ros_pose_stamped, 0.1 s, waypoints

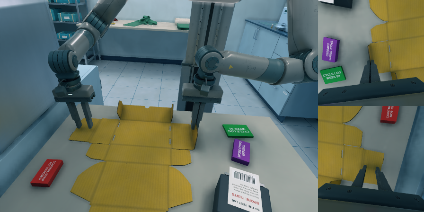R 514 -386 26, -2 7 -100, 25 -96 -7, 35. L 406 35 60, 1 -1 -100, 25 -97 1, 2. Base. Camera 954 46 488, -80 -23 -55, -30 95 4
right_pose: {position: {x: 0.5136, y: -0.3864, z: 0.0264}, orientation: {x: -0.991, y: -0.127, z: 0.004, w: 0.037}}
right_gripper: {position: 0.0354}
left_pose: {position: {x: 0.4058, y: 0.0355, z: 0.0601}, orientation: {x: 0.992, y: 0.126, z: 0.004, w: 0.004}}
left_gripper: {position: 0.0020}
base: {forward: 0.0000, left: 0.0000, turn_left: 0.000}

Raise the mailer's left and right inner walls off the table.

right_pose: {position: {x: 0.5135, y: -0.3875, z: 0.0252}, orientation: {x: -0.991, y: -0.127, z: 0.004, w: 0.038}}
left_pose: {position: {x: 0.3980, y: 0.0666, z: 0.0581}, orientation: {x: 0.992, y: 0.127, z: 0.002, w: 0.001}}
left_gripper: {position: 0.0002}
base: {forward: 0.0000, left: -0.0001, turn_left: 0.000}
